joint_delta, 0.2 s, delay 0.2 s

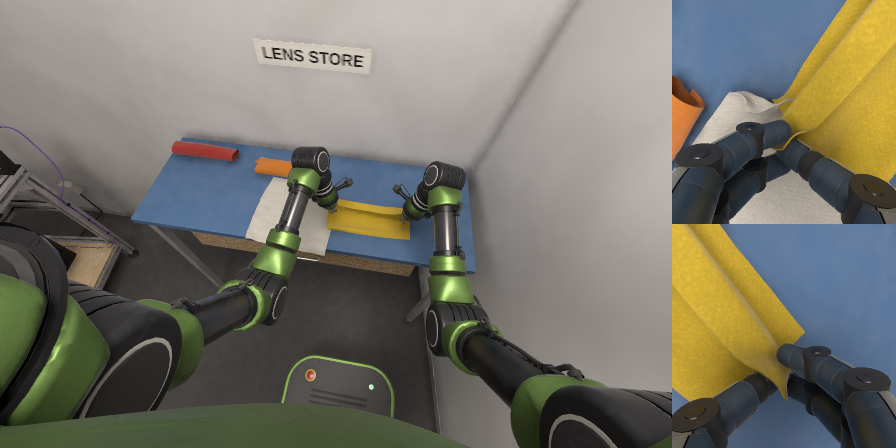R joints -6 20 85 21 -110 38, 635 -135 910, 46 0 -89, 76 -51 40, 0, tips 0 -5 146, 12 4 147, -12 4 148. L joints -7 20 86 21 -110 39, 633 122 913, 46 0 -89, -77 -50 -40, 0, tips 0 4 145, 12 -4 147, -12 0 146. Torso joints 680. Base. Camera 101 11 1670, 51 9 -86, 17 -99 0

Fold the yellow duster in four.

R512608290536501538500t500519490i500484492m500484492 L513612278534506534500t500483491i500513493m500511494 B500500500
